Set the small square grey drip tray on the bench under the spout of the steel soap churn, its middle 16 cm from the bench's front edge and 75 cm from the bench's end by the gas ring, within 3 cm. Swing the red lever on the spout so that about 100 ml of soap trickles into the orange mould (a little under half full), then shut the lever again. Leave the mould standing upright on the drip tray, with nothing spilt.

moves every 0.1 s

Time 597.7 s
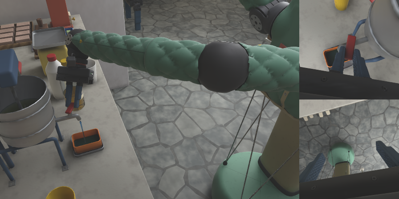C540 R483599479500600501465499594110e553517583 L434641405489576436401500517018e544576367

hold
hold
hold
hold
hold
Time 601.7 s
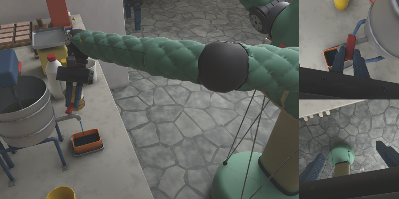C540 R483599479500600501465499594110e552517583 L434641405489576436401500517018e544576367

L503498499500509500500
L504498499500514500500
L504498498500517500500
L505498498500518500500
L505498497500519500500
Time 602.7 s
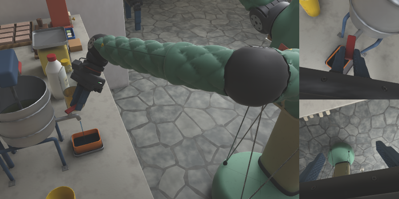C540 R483599479500600501465499594110e552517583 L437641403455576453427500569018e553568345

L504498496500518500500e508503481
L504498496500519500500e509503480
L503498495500519500500e509505480
L503498495500518500500e508508481
L503498495500518500500e508508482
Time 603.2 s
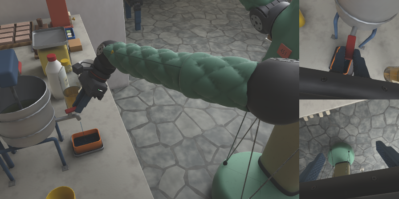C540 R483599479500600501465499594110e552518583 L438641402443576469452500588018e560567333

L503498496500514500500e506506487
L502498496500510500500
L502498497499505500500
hold
L502498498
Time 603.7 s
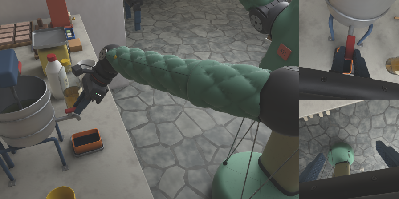C540 R483599480500600500465500594110e553518583 L439641401439576480468500595019e563567328

hold
R502498499 L502498498500501500526
hold
L502498497
hold
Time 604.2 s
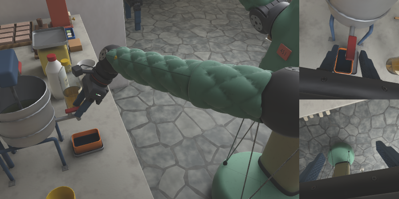C540 R483599479500600501465499594110e552518583 L439641400439576480469500595045e564567327

L502498501
R501499500 L507492503
L513484504500499500503
L521476505500498500500
L528472507500498500512e506486499
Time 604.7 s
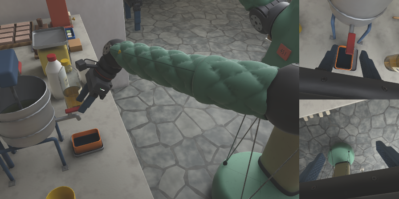C540 R483600479500600501465500594110e552518583 L443635402439576479468500595048e565564326

L534472510e507485498
L537475512501499500514e508485497
L537481512e507488497
L534485511500499499506
L527489508
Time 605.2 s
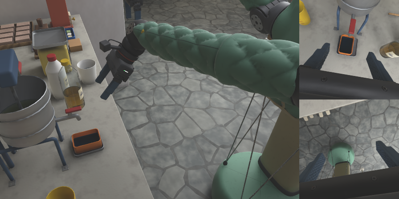C540 R483599479500600501465499594110e552518583 L460625408439576479467500594080e572554323

L519491506500500500500
R502498500 L510496502
hold
hold
hold
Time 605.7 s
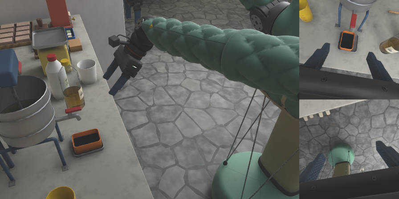C540 R483599479500600501465499594110e552518583 L466622410439576478466500594080e573553322

hold
R502498499 L502498500
L502498501
hold
hold
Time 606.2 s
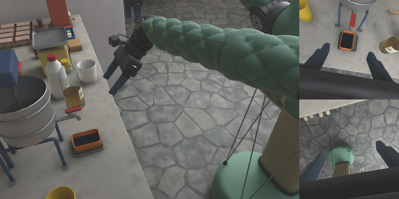C540 R483599479500600501465499594110e552518583 L466622410439576479466500594080e573553322

hold
hold
hold
hold
hold
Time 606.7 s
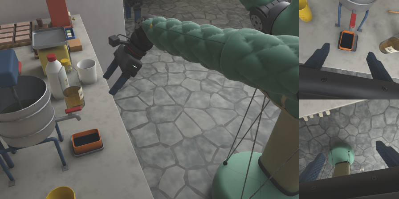C540 R483599479500600501465499594110e552518583 L466622410439577479466500594080e573553322

hold
hold
hold
hold
hold
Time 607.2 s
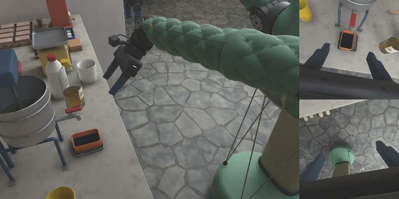C540 R483599479500600501465499594110e552518583 L466622410439577479466500594080e573553322

hold
hold
